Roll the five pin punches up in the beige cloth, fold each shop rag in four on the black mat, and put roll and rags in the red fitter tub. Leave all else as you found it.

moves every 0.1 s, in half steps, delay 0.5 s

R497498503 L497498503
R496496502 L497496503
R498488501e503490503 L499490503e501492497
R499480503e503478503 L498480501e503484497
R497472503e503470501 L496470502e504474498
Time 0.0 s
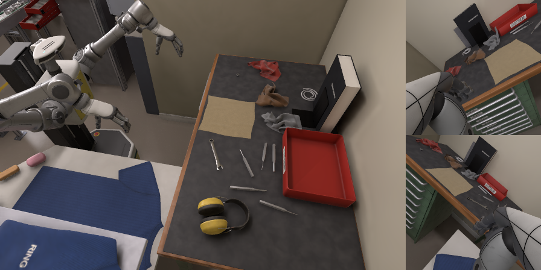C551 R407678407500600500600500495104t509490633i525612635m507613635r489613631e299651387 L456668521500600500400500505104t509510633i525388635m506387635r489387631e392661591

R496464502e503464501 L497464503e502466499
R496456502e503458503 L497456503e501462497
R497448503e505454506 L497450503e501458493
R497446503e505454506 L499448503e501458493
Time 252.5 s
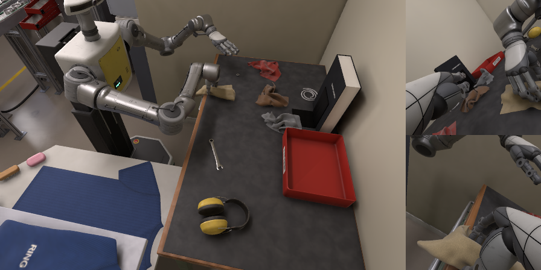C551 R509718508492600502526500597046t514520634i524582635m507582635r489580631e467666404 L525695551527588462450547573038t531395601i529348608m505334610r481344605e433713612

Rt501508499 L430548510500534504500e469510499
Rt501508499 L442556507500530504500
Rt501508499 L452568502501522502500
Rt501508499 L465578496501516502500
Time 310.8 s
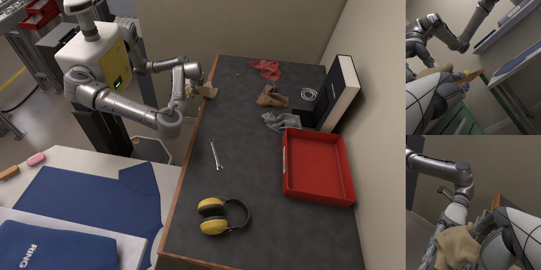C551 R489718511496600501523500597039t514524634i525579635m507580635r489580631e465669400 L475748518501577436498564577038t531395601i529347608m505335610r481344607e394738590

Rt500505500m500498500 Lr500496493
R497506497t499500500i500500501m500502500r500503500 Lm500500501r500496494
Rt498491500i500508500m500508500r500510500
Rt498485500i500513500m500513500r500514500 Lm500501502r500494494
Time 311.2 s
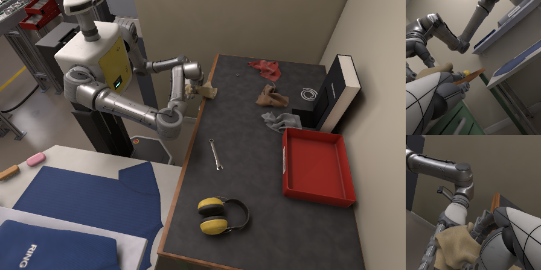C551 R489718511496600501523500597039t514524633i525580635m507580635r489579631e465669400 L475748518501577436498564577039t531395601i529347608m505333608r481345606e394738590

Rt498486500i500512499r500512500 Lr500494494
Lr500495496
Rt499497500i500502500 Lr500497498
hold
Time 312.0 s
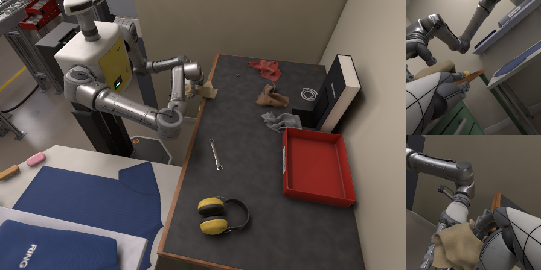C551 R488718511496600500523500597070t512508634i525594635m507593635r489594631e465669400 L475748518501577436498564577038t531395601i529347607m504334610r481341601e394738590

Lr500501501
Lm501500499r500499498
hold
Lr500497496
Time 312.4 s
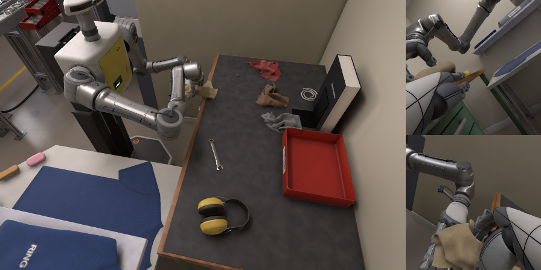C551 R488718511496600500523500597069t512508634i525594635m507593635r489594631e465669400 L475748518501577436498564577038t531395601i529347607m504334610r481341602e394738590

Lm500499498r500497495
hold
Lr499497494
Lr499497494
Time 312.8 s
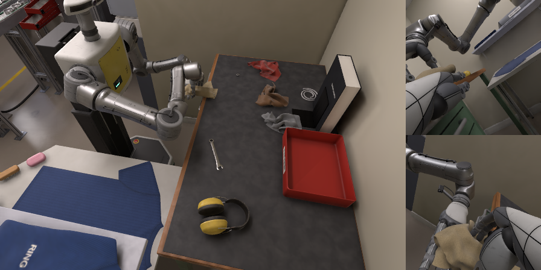C551 R488718511496600500523500597069t512508634i525594635m507593635r489594631e465669400 L475747518501577436498564577038t531395601i529347607m505335611r481344606e394738590

Lm499498498r499497494
R501500497499500498500 Lr499496492
R505500498 Lr499495491
R507500497500498496500 Lr499495490
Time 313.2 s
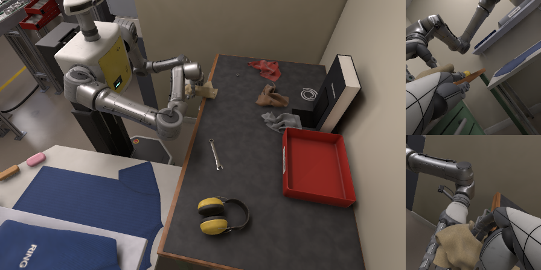C551 R488718511496600500523500597069t512508634i525594635m507593635r489594631e465669400 L475748518501577436498564577038t531395601i529347607m505335610r481344606e394738590

R505500498 Lm500501501r500497494
R503502497498498496500 Lr500497495
R503504497 Lr500499498
R501506497 Lm500500501r500500499
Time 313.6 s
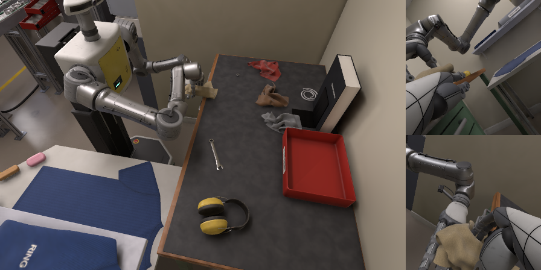C551 R489719510497600500523501597069t512508634i525594635m507593635r489594631e465669400 L475748518501577436498564577039t531395601i529347607m505334609r481342603e394738590

R499506498 Lr500501501
R497506499 Lr500501502
R497508499 Lr501501503
R497508499 Lr501501503
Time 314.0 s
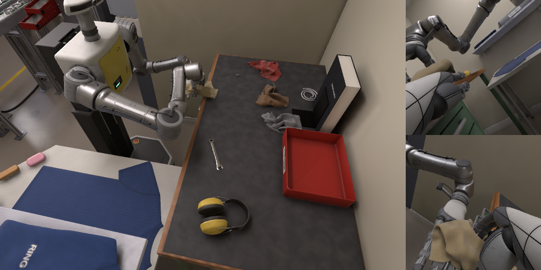C551 R491719510499600499522501598069t512508634i525594635m507593635r489594631e465669400 L475748518501577436498564577038t531395601i529347607m504334609r480340598e394738590

R497506499 Lr501502504
Lr500501502
Lr500499500
Li500497497
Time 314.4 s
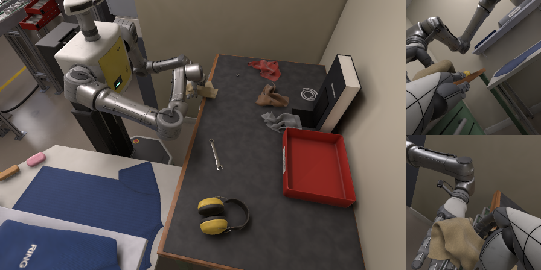C551 R491721510499600499522501598069t512508634i525594635m507593635r489594631e465670400 L475748518501577436498564577038t531395601i529347607m504334610r481343602e394738590

Lr500498498
hold
Li500499498
Li500500499m501500499
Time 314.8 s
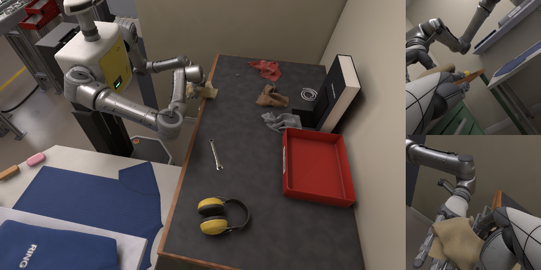C551 R491722510499600499522501598069t512508634i525594635m507593635r489594631e465671400 L475748518501577436498564577038t531395601i529347607m504334610r481345607e394738590

Li500501501r499498498
Li500501501
Lr499498498
hold
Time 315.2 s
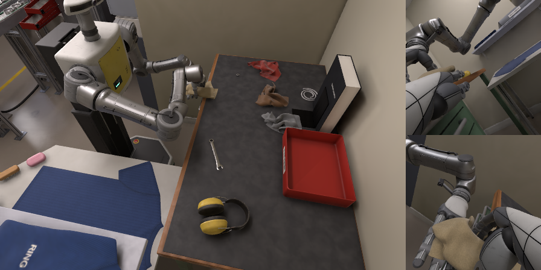C551 R491722510499600499522501598069t512508634i525594635m507593635r489594631e465671400 L475748518501577436498564577040t531395601i529344604m504334610r481344606e394738590

Rt500501500i500499500m500499500r500499500 Lm499499498r500500499
R498500496t500502500r500496500
R498504495t500509500i500496500m500498500r500494500
R496506495t501515499i500492500m500496500
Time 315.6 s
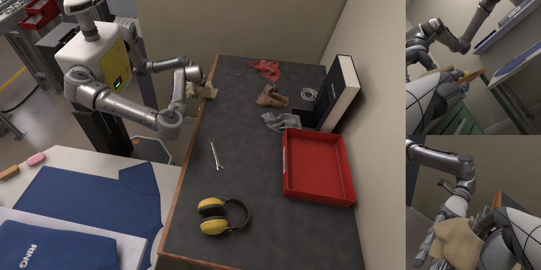C551 R491722510499600499522501598069t512508634i525594635m507593635r489594631e465671400 L475748518501577436498564577039t531395601i529345605m505335611r481343605e394738590

R497504497t501518499i500489500m500494500r500496500 Lm500499500
R497504499t501516498i499489499m500493500r500495500 Lm500500501
R497506499t500514498i499490499m500492500r500493500 Lm500500501
R497506499t500510498i500491499m500493499r500492500
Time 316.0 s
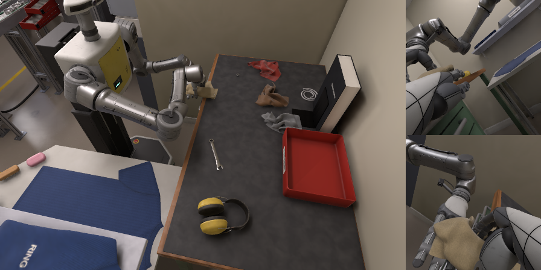C551 R491723510499600499522501598067t512509634i525593635m507592635r489592631e465671400 L475748518501577436498564577039t531395601i529345605m505335610r481344605e394738590

R497506499t500505500m500495500r500493500
R497504499t499501500m500497500r500494500
R497506497t499500500m500498500r500496500
R497508497t499500500i500497500m500498500r500496500
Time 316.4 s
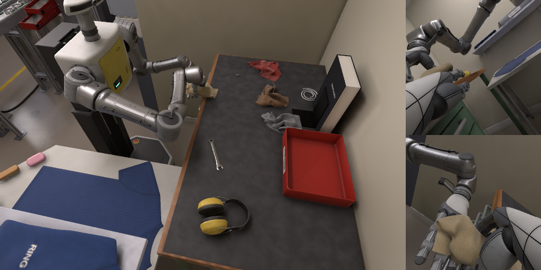C551 R491724509499600499522501598044t514524633i524584635m507586635r489586631e464672400 L475748518501577436498564577039t531395601i529345605m505334610r481344605e394738590

R497508499 Lr501498498
R497506499t500505500i500496500m500497500
R497504499t500506499i500495500r500498500
R497504499t500512498i499493499m500496500 Lr500499499
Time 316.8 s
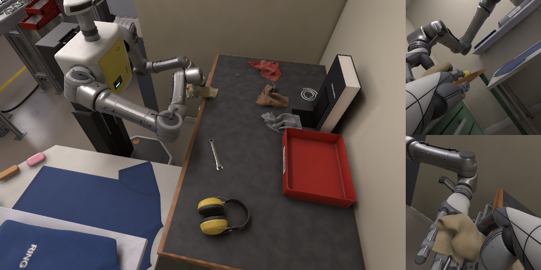C551 R491725510499600499522501598036t515527633i525579635m507579635r489577631e464673400 L475748518501577436498564577039t531395601i529345605m505334610r481344605e394738590

R497506499t500512497i499492498m500496499r500497500
R497506499t500512497i499492498m500496499
R497504499t500509498i500493499m500496499r500497500
R497502499t499503500i500497500m500498500
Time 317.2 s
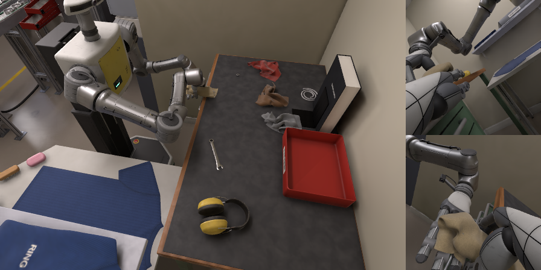C551 R491727510499600499522501598031t515529633i525576635m507576635r489574631e464674400 L475748518501577436498564577039t531395601i529345605m505334610r481343605e394738590

Rt499500501r500498500
Rt499497501i500500501m500500501r500498500
Rt499496501r500497500
Rt499496501 Lr499499498
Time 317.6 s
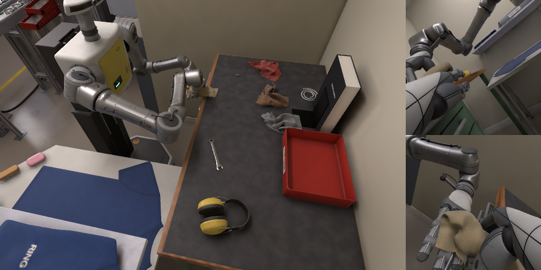C551 R491729510499600499522501598017t517538631i524570633m507572634r489571631e464675400 L475748518501577436498564577039t531395601i529345605m505334610r481343605e394738590

Rt499497501r500498500
Rt499497501i501500500 Lr499499498
hold
Rt499498501i500501501m500500501r500501500
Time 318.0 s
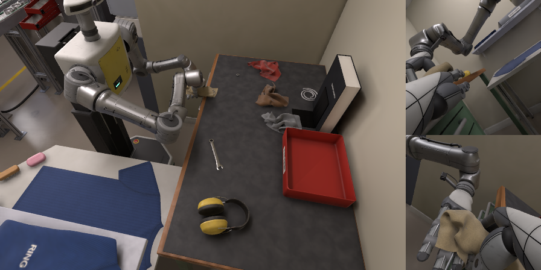C551 R491729510499600499522501598017t517537632i524570634m507571634r489569631e464675400 L475748518501577436498564577039t531395601i529345605m505334610r481343605e394738590

Ri500500501m500499501r500503500
Rt500503500i500499500m500500501r499500500
Rt501509498i499495499m500498499r500498500 Lr500498498
Rt501510498i499494499m500498499r500496500
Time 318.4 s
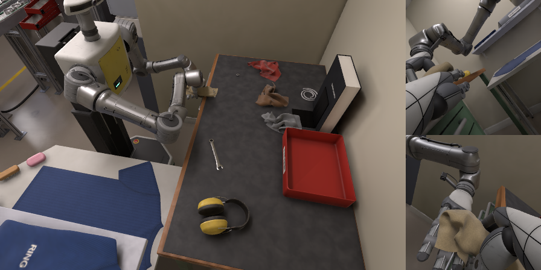C551 R491729510499600499522501598021t516533633i525570635m507571635r489567631e464675400 L475748518501577436498564577039t530395601i529345605m505334610r481344605e394738590

Rt501511497i499494498m500497498
Rt501511497i500493498m500497499
Rt501512496i499492497m500497499
Rt500510497
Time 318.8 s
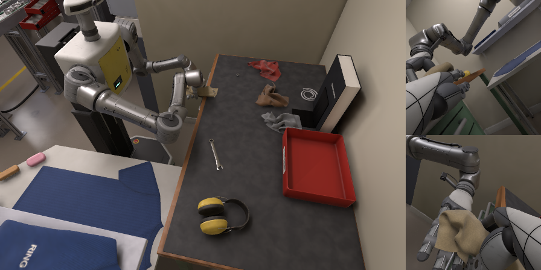C551 R491729510499600499522501598022t516532634i525571635m507570636r488568631e464675400 L475748518501577436498564577039t531395601i529345605m505334610r481344605e394738590

Rt500507498i499495499
Rt499505499m500499500r500499500
Rt499504499i500496500m500498500
Rt499504499i500495499r500498500
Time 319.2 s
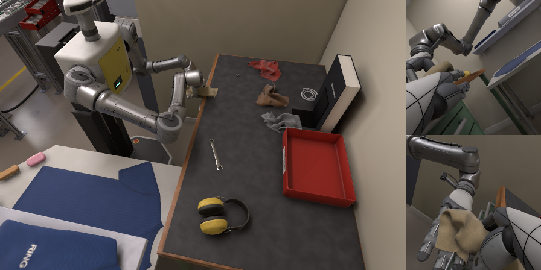C551 R491729510499600499522501598009t517541632i524566634m506567634r489565631e464675400 L475748518501577436498564577039t531395601i529345605m505334610r481343605e394738590

Rt499505498
Rt499506498i500494498m500499500r500498500 Lr500500499
Rt499506498m500499500
Rt499505499
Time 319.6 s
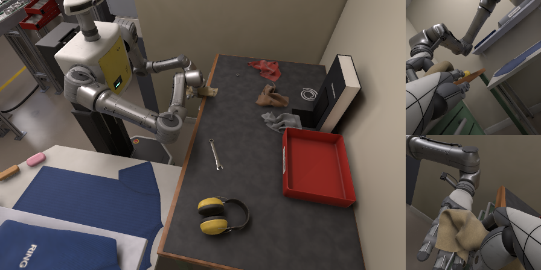C551 R491729510499600499522501598002t518546631i524564634m506565633r489565631e464675400 L475748518501577436498564577039t531395601i529345605m505334610r481343605e394738590

Rt499505499i499495499
Rt499505498m500499500
Rt499505498i499495499r500499500
Rt499506498m500499500 Lr499498499
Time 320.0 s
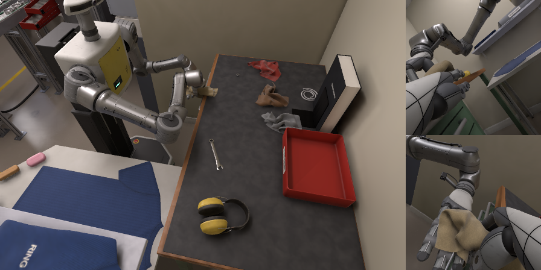C551 R491729510499600499522501598000t518547630i524563633m506563633r489563631e464675400 L475748518501577436498564577039t531395601i529345605m505334610r481344605e394738590

Rt499505498
Rt499506498
Rt500506498i500494499m500499500
Rt499506498
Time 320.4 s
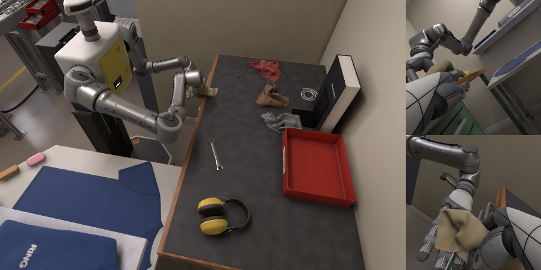C551 R491729510499600499522501598000t518547631i524563634m506563634r489562631e464675400 L475748518501577436498564577039t531395601i529345605m505334610r481344605e394738590

Rt500506498r500499500
Rt500506498i499494498m500499500 Lr500499499
Rt500506498
Rt500506498r500499500 Lr500500499
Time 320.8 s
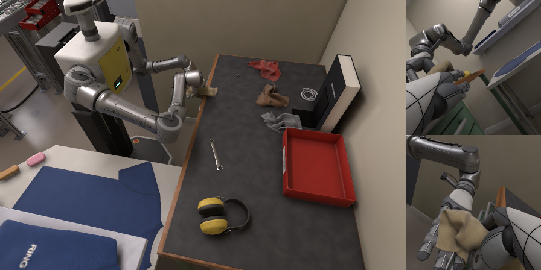C551 R491729510499600499522501598000t518548631i524562634m506562634r489561631e464675400 L475747518501577436498564577039t530395601i529345605m505334610r481343605e394738590

Rt500506498i499494498
Rt500506498
Rt500506498
Rt500507498 Lr500498497
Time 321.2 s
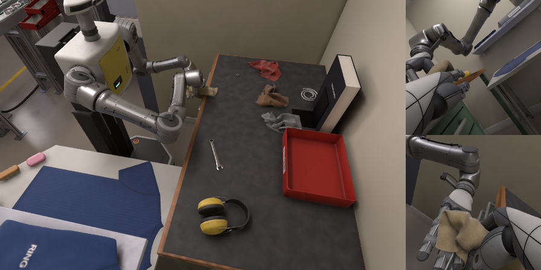C551 R491729510499600499522501598000t518548631i525562634m506561634r489561631e464675400 L475748518501577436498564577039t531395601i529345605m505334610r481343605e394738590

Rt500507498
Rt500507498r500499500
Rt500507497i499493498m500499499 Lr499497497
Rt500507497
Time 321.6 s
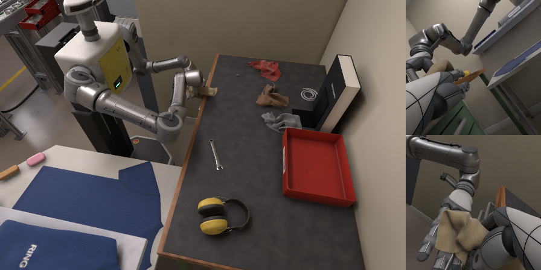C551 R491729510499600499522501598000t518548631i524562634m506561634r489560631e464675400 L475748518501577436498564577039t530395601i529345605m505334610r481345606e394738590

Rt500507498 Lr499497497
Rt500507498m500499500
R497496497t500510496i499491497m500498500
R497494497t500511496
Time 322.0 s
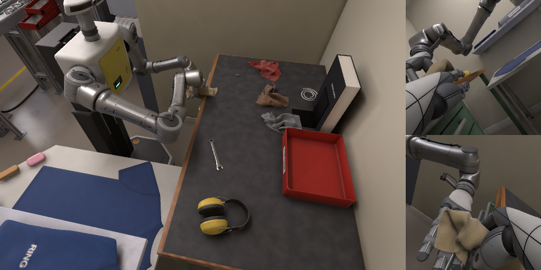C551 R491729510499600499522501598000t518548631i525562634m506561634r489560632e464675400 L475748518501577436498564577039t531395601i529345605m505334610r481345606e394738590

R497492499t500511495m500497499r500499500 L497496499
R497490499t500511495i498491497 L497494499r499500499
R497490499t500511495i498490497r500498500
R499488498t500511496 Lr500500499
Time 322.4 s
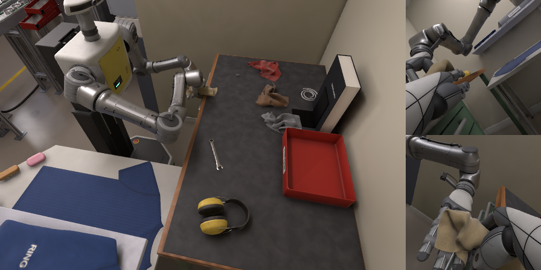C551 R491729510499600499522501598000t518548631i525562634m507561633r489560632e464675400 L475748518501577436498564577039t531395601i529345605m505334610r481343604e394738590

R499488498t500511495 L497496499
R497488499t500512495 L496494500
R497488497t500512495m500497499 L496494500
R497488497t500512495
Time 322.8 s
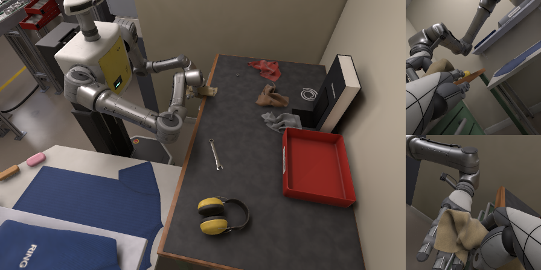C551 R491728510499600499522501598000t519549631i524561634m507560634r489560632e464675400 L475747518501577436498564577039t530395601i529345605m505334610r481343605e394738590

R497488499502500499500t500512495 L497496499r500499500
R497486499t501512495 L497496499
R497486499t501512495i499490496r500498499 L497496499r500501501
R497488499t501512495 Lr500501502
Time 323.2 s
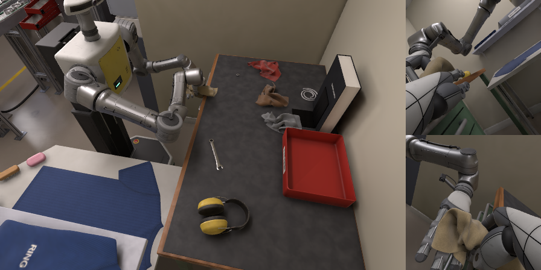C551 R491726510499600499522501598000t518548631i524561635m507560634r489559632e464673400 L475747518501577436498564577039t531395601i529345605m505334610r481343604e394737590

Rt501512495 Lr500501501
Rt501512495
Rt501512495 Lr500499499
Rt501512495 Lr500498497
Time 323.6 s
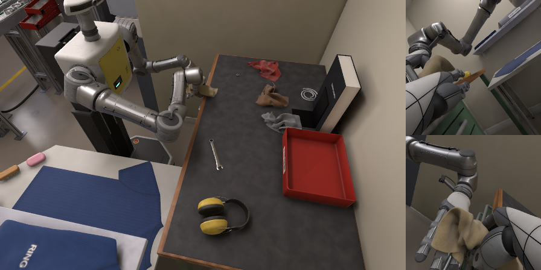C551 R491725509499600500522500598000t518548631i524561635m507559634r489559632e464673400 L475746518501577436498564577039t531395601i529345605m505334610r481342604e394737590

Rt501512495
Rt501512495 Lr500498497
Rt501512495 Lr500498497
Rt501512495
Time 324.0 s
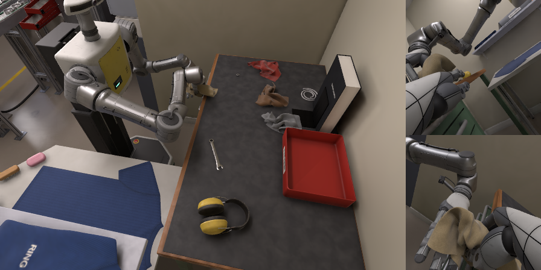C551 R491724510499600500522500598000t518548631i525560634m507559634r489559632e464672400 L475746518501577436498564577039t531395601i529345605m505334610r481346608e394737590

Rt501512495
Rt501512495
Rt501512495 Lr499497497
Rt501512495
